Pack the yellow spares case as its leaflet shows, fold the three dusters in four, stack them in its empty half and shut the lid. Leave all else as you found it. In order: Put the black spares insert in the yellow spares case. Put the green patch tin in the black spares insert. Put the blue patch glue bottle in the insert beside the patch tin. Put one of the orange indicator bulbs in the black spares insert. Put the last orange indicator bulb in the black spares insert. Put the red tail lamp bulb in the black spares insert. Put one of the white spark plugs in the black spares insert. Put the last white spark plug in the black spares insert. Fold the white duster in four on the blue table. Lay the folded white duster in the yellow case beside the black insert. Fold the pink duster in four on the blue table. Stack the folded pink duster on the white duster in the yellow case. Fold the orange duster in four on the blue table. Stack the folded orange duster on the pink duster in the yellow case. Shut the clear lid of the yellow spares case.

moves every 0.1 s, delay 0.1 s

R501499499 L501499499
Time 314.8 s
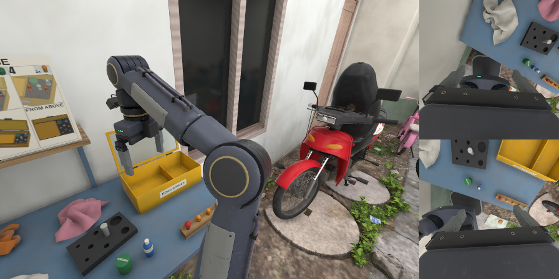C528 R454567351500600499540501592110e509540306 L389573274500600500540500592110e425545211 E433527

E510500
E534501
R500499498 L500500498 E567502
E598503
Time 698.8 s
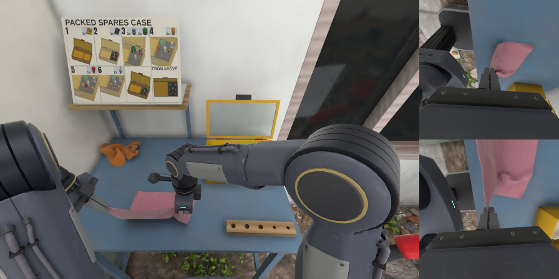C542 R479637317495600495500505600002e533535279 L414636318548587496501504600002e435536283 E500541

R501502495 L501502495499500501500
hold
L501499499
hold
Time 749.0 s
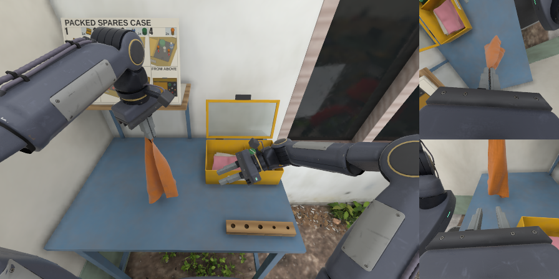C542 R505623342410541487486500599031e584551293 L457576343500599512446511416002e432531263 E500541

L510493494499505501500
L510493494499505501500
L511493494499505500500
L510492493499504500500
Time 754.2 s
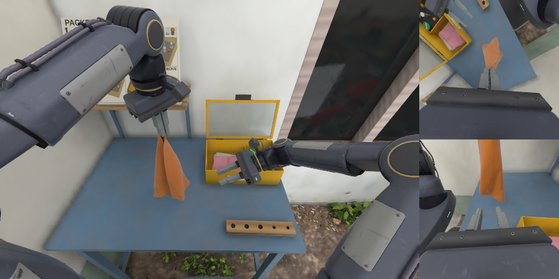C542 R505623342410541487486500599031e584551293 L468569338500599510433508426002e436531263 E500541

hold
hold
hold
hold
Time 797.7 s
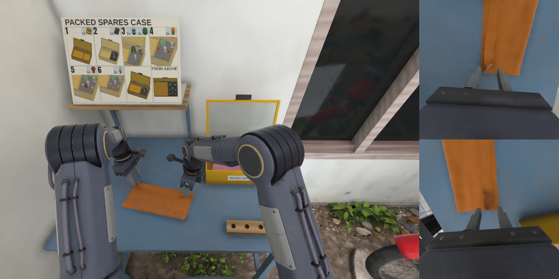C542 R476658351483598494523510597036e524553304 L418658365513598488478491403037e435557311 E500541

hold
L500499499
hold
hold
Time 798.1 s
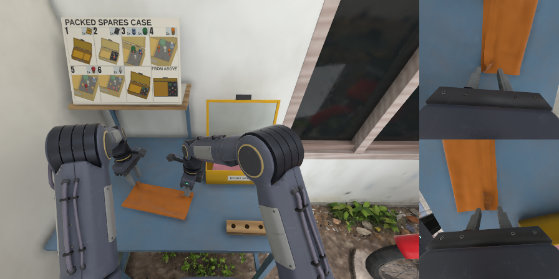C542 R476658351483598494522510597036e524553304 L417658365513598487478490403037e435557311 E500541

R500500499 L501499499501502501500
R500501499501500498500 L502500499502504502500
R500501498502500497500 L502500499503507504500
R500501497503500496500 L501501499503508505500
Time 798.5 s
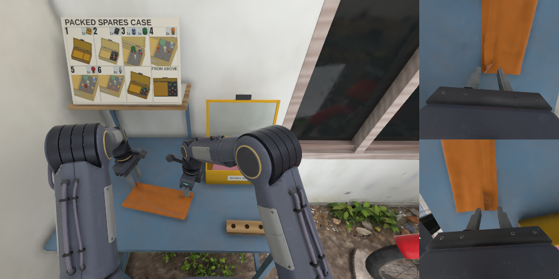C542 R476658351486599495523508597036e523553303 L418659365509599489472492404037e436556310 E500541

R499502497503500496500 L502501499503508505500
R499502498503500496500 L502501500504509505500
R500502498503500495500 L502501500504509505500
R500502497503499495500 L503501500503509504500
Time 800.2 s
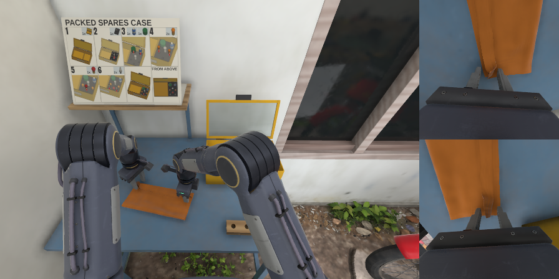C542 R475667350495600501522500597036e514557302 L419666365498600496456495410037e440556311 E500541

hold
hold
hold
hold
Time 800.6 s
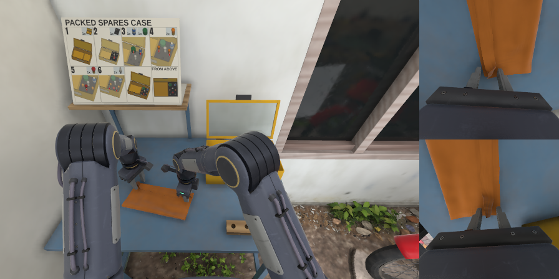C542 R475667350495600501522500597018e514557302 L419666365498600496456495410026e439556311 E500541

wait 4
L501499499
hold
hold
R501498499500500501500 L500497498499498499500
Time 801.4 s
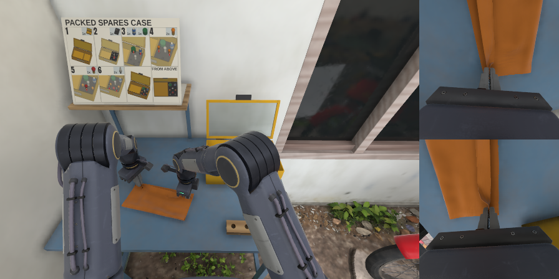C542 R475667350495600501522500597002e514557302 L419666365498600496456495410002e439556311 E500541

R501496499499501502500 L500495498498496497500
R501493498498501504500 L500494497496495495500
R500492498497500505500 L499493496495494493500
R500491498497500505500 L499492495495493493500
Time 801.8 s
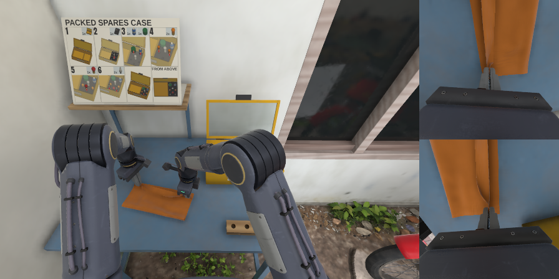C542 R474664349490599498523504597002e518555303 L418664364506599490462493408002e436557312 E500541

R500491498497500505500 L499491495494492493500
R500491497496500506500 L499491496494492493500
R500491497496500506500 L499492496495492492500
R500491497497500505500 L499492496495493492500
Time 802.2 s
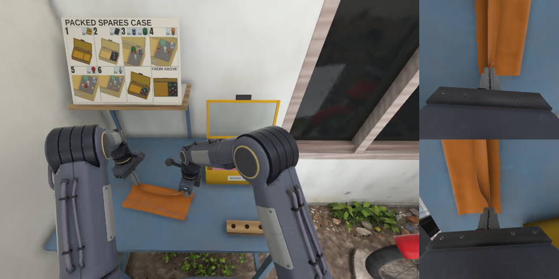C542 R474661349482598493522511597002e524554305 L417661363519597483472489405002e431559312 E500541

R500491497497501505500 L499491496494493493500
R500490495497501507500 L498490494493495492500
R501490493497501508500 L498489492494497492500
R501489491497502508500 L497489491494497492500
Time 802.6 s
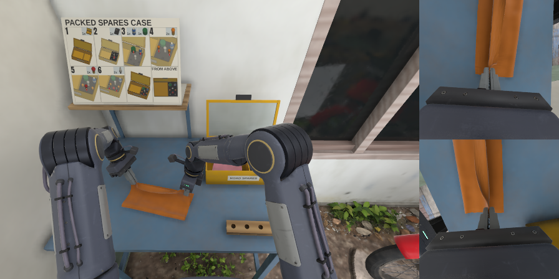C542 R474657347472595489522517596002e531553305 L416657360531592476478483404002e426562313 E500541

R501489490497502508500 L498488492494497491500
R501489491497501508500 L498489492493498491500
R501489492497501508500 L497489492493498491500
R501488492497502508500 L497489492494498491500
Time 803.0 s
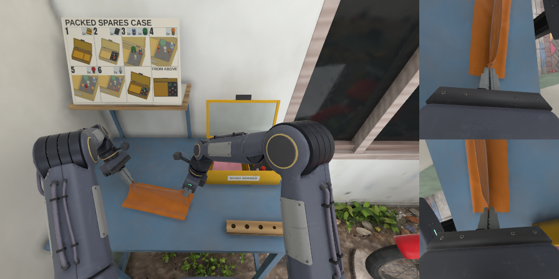C542 R474652344460591486522524595002e539551305 L415652357545584469479476405002e421566314 E500541

R501489491497502508500 L497489492494498492500
R502492493498501506500 L498491494495498494500
R502494495498500503500 L499494496497499496500
R501496497499500502500 L500496497
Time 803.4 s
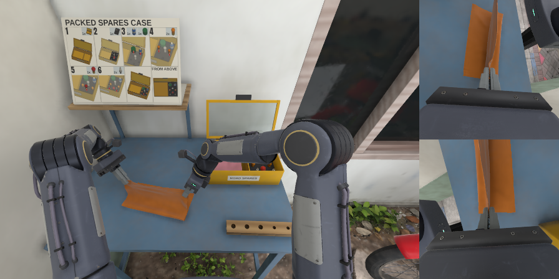C542 R474648341452586484522529593002e545550304 L414649355554576464478471407002e417568315 E500541

L500498499
hold
hold
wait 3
R502501501499498497500 L501501501499500501500
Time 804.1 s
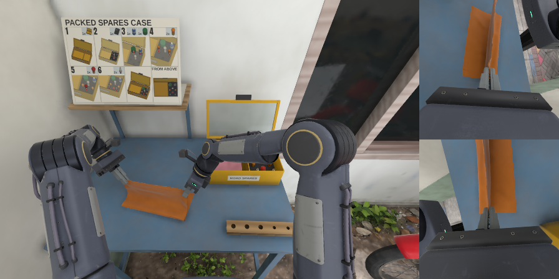C542 R474648341451586484522529593002e545550304 L414648355554576464478471407002e417569315 E500541

R502504503498497495500 L501503502497500502500
R502506504497495493500 L501506504496501504500
R503508505497493491500e477510507 L502508506496501505500e509514512
R504509507497493489500 L502509507496502505500
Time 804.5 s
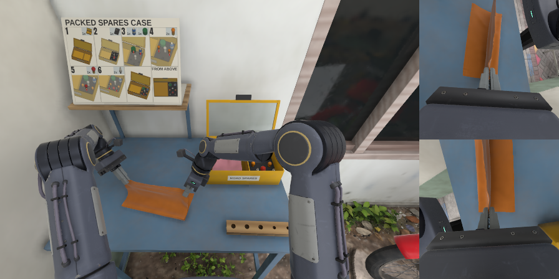C542 R474650342460589478518531593002e538553307 L414651357551576460479466408002e419573318 E500541

R503509507496493489500 L502508507495502505500
R503508507496493490500 L501508507495501505500
R504508506496493490500 L501509506496501505500
R504511506495494491500 L502511506495501505500
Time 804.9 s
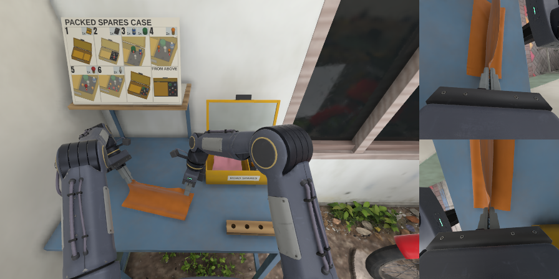C542 R475654346477592470513534593002e529560311 L415655360544577454479458411002e422580323 E500541

R504514505494496493500 L502512506494502505500
R504515505493497494500 L501514506494502505500
R504514505493497494500 L501513505495501504500
R503512503494498496500 L500511502496501503500
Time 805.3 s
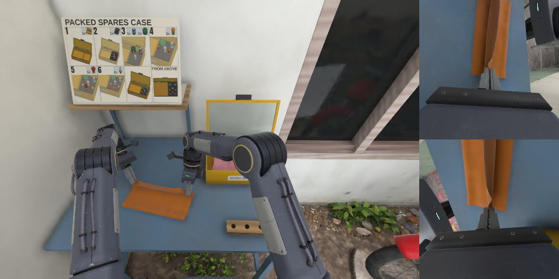C542 R476660349489591460512542590002e522570317 L416661363538575446480450416002e423591327 E500541

R503510501495499498500 L500510500496501502500
R503510500495499498500 L501510500496501501500e488523500
R503509500495499498500 L500508501497500501500e478521495
R502506500497499499500 Le483513495
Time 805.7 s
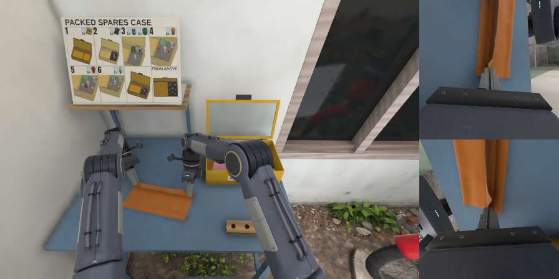C542 R476665350493588452512548587002e520578320 L416666364536572441480444419002e419599328 E500541

hold
hold
R502499498
L499499499
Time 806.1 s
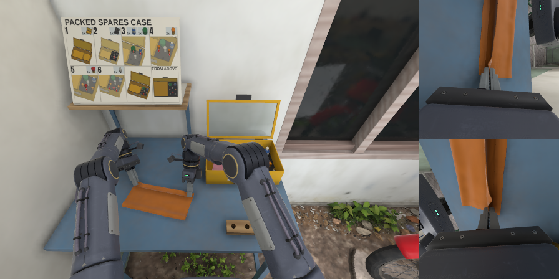C542 R476666350493587451511549586002e520579321 L416666364536572441481444420002e417600327 E500541

hold
hold
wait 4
R502499499 L499498500501500501500
R502500500 L499498501502500500500
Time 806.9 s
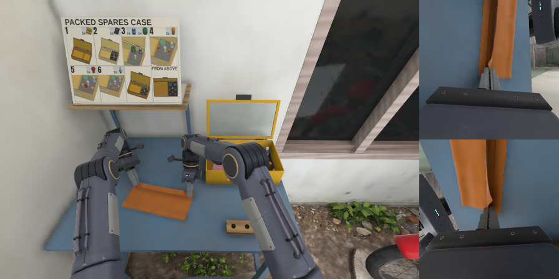C542 R476666350493587451511549586002e520579321 L416666365536572441481444419002e417600327 E500541

R503500501 L500498502503500500500
R503500501 L500499503503500500500
R503499501 L500499504504501500500
R503500501 L500499504504501500500
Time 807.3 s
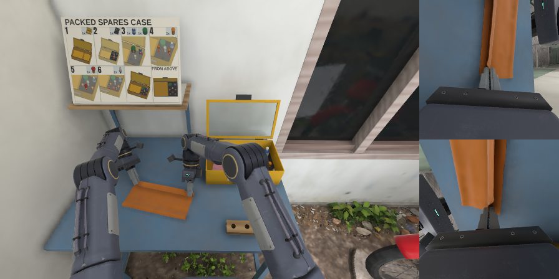C542 R477666351493587451511550586002e520580321 L416667366537574444480448417002e417600327 E500541

R503500501 L500498504504500500500
R503500501 L500498504504500501500
R503499501 L499499502503500501500
L499499501
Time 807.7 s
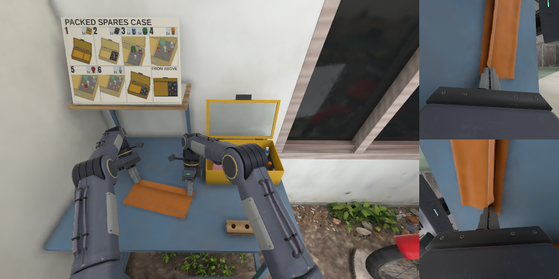C542 R477666352493587451511550586002e520581321 L416667368537577448480451415002e417598327 E500541

hold
hold
hold
R503499499500500500517 L499497499501501500517
R503498499
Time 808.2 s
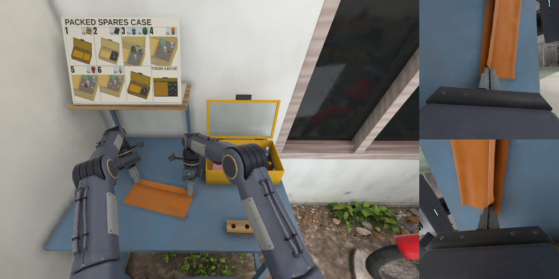C542 R477666352493587451511549586002e520581321 L416667369537577448480452415002e417599327 E500541

L499497499501500501500
hold
hold
R500499500
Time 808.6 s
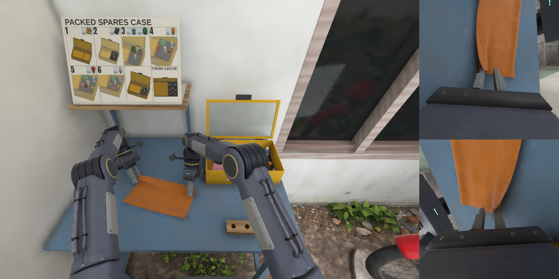C542 R477666352494587451511550586019e520580321 L416666369537577448480452414019e417598327 E500541

R500498502 L502498501502501500500
R501498504 L503498504505501500500
R501498505 L503497506506501500500
R501498506 L503497506506501500500
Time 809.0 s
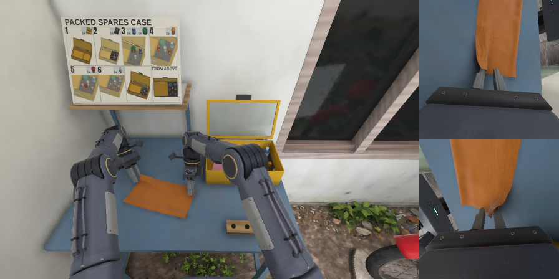C542 R477666354493587451511550586019e520582322 L416666370536580452479456413019e417596326 E500541

R501498506 L503498506506500500500
R501496505 L502497505506500500500
R500491503502500500500 L502491503506501501500
R500486501504500499500 L502485501506501502500
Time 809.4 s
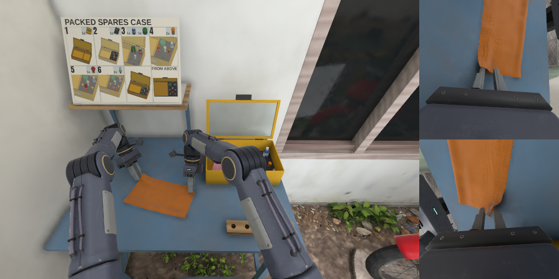C542 R477664357493587451511549586019e519583322 L417665373536583458479464409019e417590325 E500541

R500483501504500499500 L501481500506501502500
R500483501504500500500 L501482500506501501500
R500482501504500500500 L502482501506501501500
R500484500504500499500 L502483501506501502500
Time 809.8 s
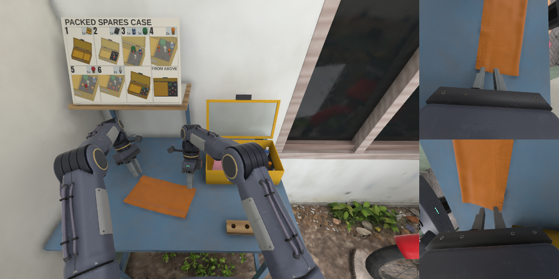C542 R477657357494590457512544589019e520577320 L417657374534588466478472407019e417580321 E500541

R501490500 L501489500
R501496500501500500500 L501496499501500500500
R501499500
L501499499
